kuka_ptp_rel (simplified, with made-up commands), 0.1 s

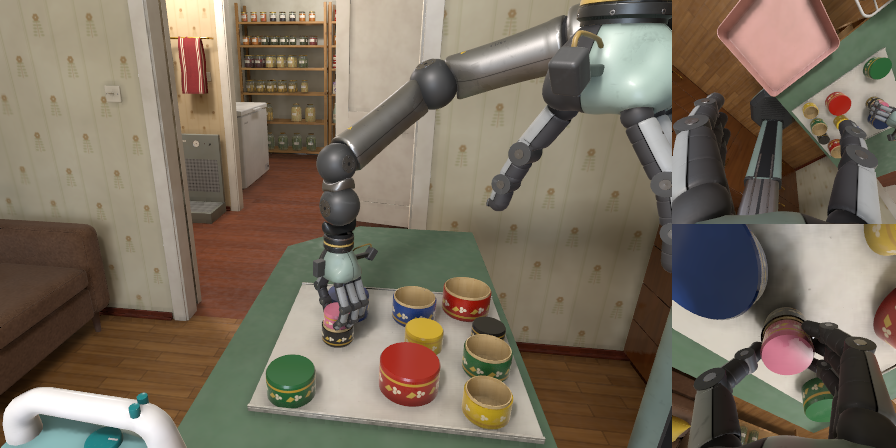R joints 41 70 -67 76 -61 -9 0, 437 -551 69, 3 0 -100, -1 100 0, 50, tips 0 -31 144, 23 28 146, 0 37 147, -23 28 146. L joints 123 -10 -117 70 -70 41 -101, 554 -85 441, 0 0 -100, 0 -100 0, 126, tips 0 76 145, 23 -74 147, 0 -74 147, -23 -74 147. Torso joints 899. Base. Camera 932 54 564, -59 -73 -36, -78 63 0

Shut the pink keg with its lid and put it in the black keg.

R: PTP_REL {A1 0.02, A2 -0.03, A3 -0.01, A4 -0.06, A5 -0.01, A6 0.02, A7 -0.03}
R: GRIP(35.0)
L: PTP_REL {A1 -0.01, A2 -0.05, A3 -0.04, A4 -0.08, A5 0.00, A6 0.04, A7 -0.04}
